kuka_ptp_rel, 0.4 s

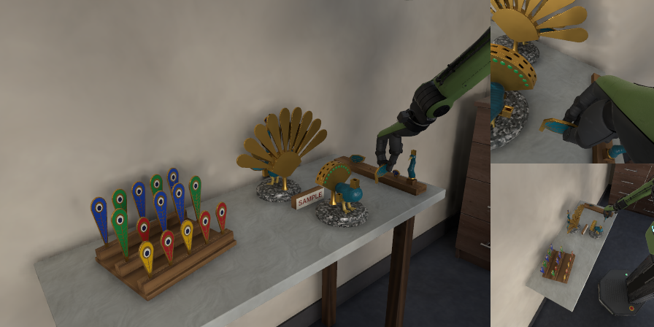R joints -45 53 85 -18 87, 218 -525 899, 3 9 -100, 77 -63 -3, 0, tips 15 40 125, 24 54 126, 6 55 125, -10 37 59. Torso joints 938. Base. Camera 54 504 1317, 47 -80 -37, -87 -49 -6

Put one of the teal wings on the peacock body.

PTP_REL {A1 0.13, A2 0.89, A3 3.88, A4 1.05, A5 -4.53}
GRIP(0.5)
